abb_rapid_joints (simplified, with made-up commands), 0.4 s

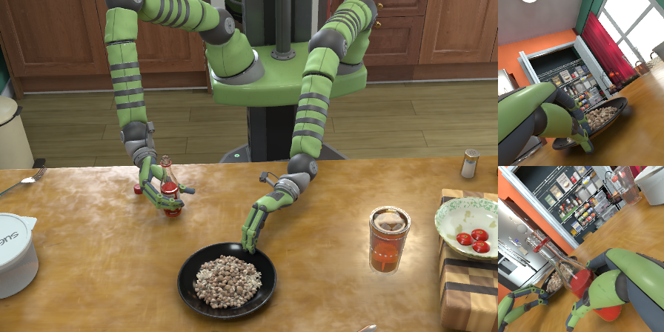R joints 39 38 7 107 119 45 -92, 712 -390 55, 55 78 -30, 81 -58 -1, 36, tips 15 13 146, 23 69 144, 6 59 144. L joints -33 84 -26 50 -24 -30 28, 893 -238 27, 57 -44 -69, -55 43 -72, 8, tips 15 -26 147, 23 -49 144, 6 -50 144. Torso joints 366. Camera 1958 -346 1139, -77 8 -63, 13 99 -3
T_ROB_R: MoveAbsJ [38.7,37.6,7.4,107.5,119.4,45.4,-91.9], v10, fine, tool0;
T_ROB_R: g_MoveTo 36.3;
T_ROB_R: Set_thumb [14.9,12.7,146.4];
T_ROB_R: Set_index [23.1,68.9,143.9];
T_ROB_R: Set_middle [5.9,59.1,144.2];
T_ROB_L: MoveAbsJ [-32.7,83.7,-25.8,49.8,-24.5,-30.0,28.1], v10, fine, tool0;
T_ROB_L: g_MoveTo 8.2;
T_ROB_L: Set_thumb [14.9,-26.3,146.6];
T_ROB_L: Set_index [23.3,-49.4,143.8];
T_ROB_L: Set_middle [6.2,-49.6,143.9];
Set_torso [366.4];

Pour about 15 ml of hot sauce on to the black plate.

T_ROB_R: MoveAbsJ [38.8,37.7,7.4,107.1,118.5,45.3,-91.2], v10, fine, tool0;
T_ROB_R: g_MoveTo 3.8;
T_ROB_R: Set_thumb [16.4,41.1,146.4];
T_ROB_R: Set_index [21.6,52.0,138.2];
T_ROB_R: Set_middle [6.0,49.7,139.8];
T_ROB_L: MoveAbsJ [-32.7,83.7,-25.8,49.8,-24.6,-30.0,28.2], v10, fine, tool0;
T_ROB_L: g_MoveTo 0.0;
T_ROB_L: Set_thumb [15.2,-29.3,146.7];
T_ROB_L: Set_index [22.2,-47.2,142.6];
T_ROB_L: Set_middle [6.0,-47.9,142.7];
